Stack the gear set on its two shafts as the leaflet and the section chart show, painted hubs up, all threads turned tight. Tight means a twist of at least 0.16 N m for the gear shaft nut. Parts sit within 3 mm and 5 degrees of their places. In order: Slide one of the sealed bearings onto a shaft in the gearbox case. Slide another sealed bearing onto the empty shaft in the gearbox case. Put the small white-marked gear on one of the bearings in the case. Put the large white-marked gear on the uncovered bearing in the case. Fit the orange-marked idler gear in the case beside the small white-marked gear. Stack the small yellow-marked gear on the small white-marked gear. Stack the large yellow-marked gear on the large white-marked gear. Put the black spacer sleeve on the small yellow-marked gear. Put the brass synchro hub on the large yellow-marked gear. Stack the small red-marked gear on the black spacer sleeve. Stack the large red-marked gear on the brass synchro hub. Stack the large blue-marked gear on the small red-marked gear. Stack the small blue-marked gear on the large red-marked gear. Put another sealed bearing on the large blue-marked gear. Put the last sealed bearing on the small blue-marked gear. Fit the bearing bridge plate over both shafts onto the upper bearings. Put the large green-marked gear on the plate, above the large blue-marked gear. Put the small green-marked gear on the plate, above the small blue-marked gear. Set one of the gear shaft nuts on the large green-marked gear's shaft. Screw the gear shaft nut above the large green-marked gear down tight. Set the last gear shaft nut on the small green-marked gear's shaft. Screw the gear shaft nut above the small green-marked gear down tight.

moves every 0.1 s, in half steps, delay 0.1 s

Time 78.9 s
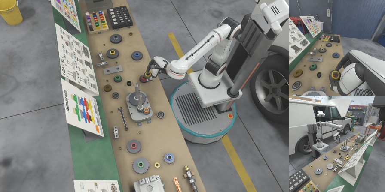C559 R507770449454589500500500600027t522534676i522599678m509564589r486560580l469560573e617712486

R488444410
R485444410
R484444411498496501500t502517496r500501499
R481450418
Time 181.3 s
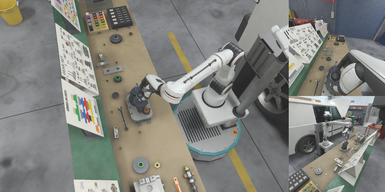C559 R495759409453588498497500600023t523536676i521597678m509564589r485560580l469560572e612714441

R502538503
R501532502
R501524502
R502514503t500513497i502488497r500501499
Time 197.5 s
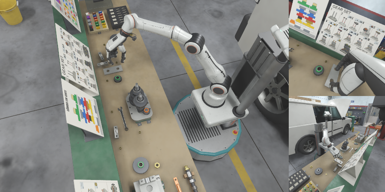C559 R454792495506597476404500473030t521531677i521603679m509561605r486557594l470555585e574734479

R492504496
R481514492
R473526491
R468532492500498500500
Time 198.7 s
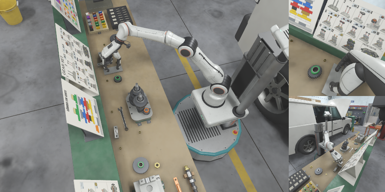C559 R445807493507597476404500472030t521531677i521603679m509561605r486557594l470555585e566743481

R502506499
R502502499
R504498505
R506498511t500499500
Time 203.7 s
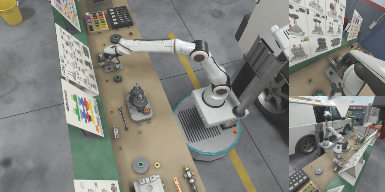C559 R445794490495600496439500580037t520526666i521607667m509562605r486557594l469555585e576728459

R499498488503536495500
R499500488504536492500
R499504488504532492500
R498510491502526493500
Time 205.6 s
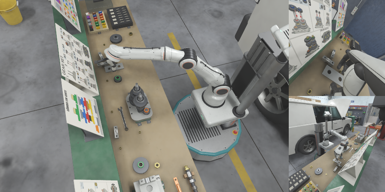C559 R445799492500600500472500596037t522526666i521607667m509562605r486557594l469555585e562741456

R506536531
R505530516
R502522503
R503518500
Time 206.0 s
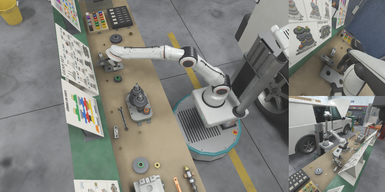C559 R445807498500600500471500596037t522526666i521607667m509562605r486557594l469555585e563740459

R502516499
R503514500
R503510500
R501506502
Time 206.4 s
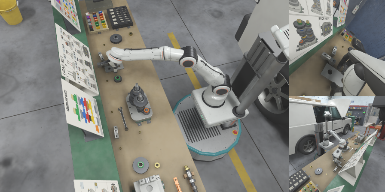C559 R445811498500600500471500596037t522526666i521607667m509562605r486557594l469555585e563740459

R500504500
hold
hold
R503506500t501502495i501497495
R503508500t501505498i501496499r500500499l501500499
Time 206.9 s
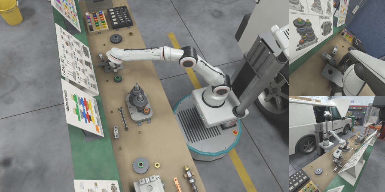C559 R445811498500600500471500596037t521526665i521607667m509562605r486557594l469555585e563740459

R503510500t501514497i502487497m500500496r500500496l501501497
R502506499t502521495i503481494m500499495l501501496
R502508499t502521493i503480492r500500496l501501496
Rm500500495r500500496l501501496
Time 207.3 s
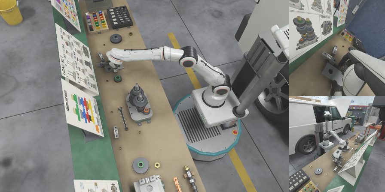C559 R445812498500600500471500596027t522532662i523601664m509561601r486557591l470556582e563740459

Rm500500495r500500496
Ri503483494r500501496l500501497
R502502499m500500496r499501496l500500497
R503500498m501500496r499501496l500501497
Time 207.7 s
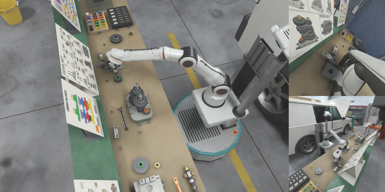C559 R445812498500600500471500596027t522532661i523600663m509561596r486558586l470558577e563740459

R502498499
R502496499m500501496r500501497l500501497
R503494500
R503492500m500502498r500502497l500501498
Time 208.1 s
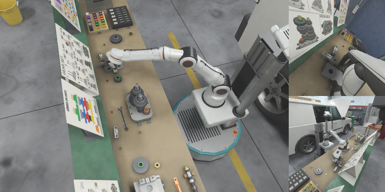C559 R445812498500600500471500596027t522533661i523600663m509562591r486559582l469559574e563740459

R503496500t502516495i502484493m500502499
R502492499
R503482498t502517493r499501499
R501468494t502520491i502486494
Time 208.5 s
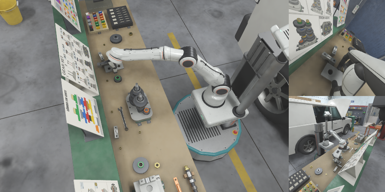C559 R445811498500600500471500596027t522533661i523598660m509564589r486560580l469560573e563740459

R499454488
R501446476500496500500
R503442459500490500500
R510440444500482500500
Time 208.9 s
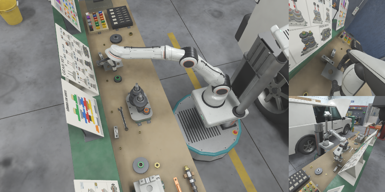C559 R445801494500600500469500595027t522533660i523599660m509564589r485560579l469560573e563739458

R519438434500474500500
R527438431500468500500
R529440434500466500500
R531444435499464498500
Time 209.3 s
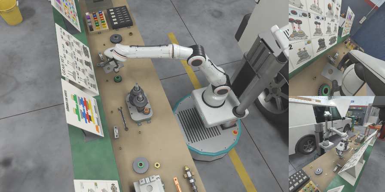C559 R449788479500600501450500586027t522533660i523599660m509564589r485560579l469560573e572731454

R529446439497464500500
R527450443498466501500
R525452445498464501500
R526456446497464500500
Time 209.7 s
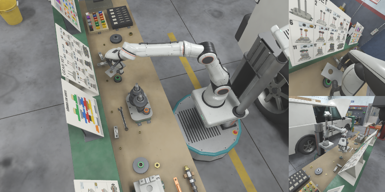C559 R454777466500600501428499569027t522533660i523599660m509564589r485560579l469560573e584723452

R528456448497466500500
R526454449498464501500
R526456449500464500500
R526456449499464498500
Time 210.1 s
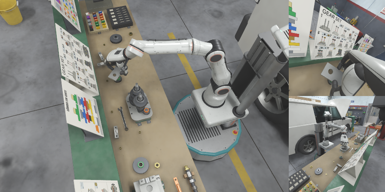C559 R459768454500600501412499547027t522533660i523599660m509564589r485560579l469560573e593719451

R528458448497464500500
R528456448497464500500
R530456448497466500500
R534456446497466500500t503519492i502485495
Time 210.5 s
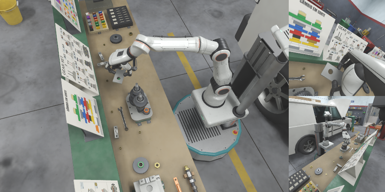C559 R465759442500600501402500521027t522533660i523599660m509564589r485560579l469560573e599717451

R538454442497464500500
R543454438497464500500
R549456436497464500500
R560464437499466498500
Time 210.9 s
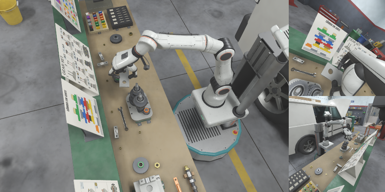C559 R473749428500600501400500493027t522533660i523599660m509564589r485560579l469560573e604715450

R570480447499470498500
R572496462497478500500
R565508472497488500500
R546516484499494498500
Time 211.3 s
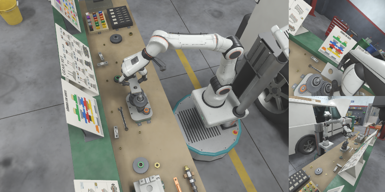C559 R487747417499600501404499473027t522533660i523599660m509564589r485560579l469560573e614713451

R525518493
R512514499
hold
hold
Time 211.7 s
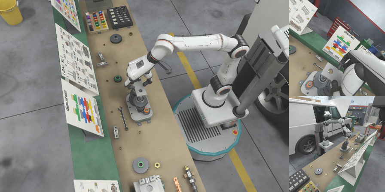C559 R492750415500600501404500472027t522533660i523599660m509564589r485560579l469560573e621712452

R501498502499500498500
hold
hold
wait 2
R500504503502502493500
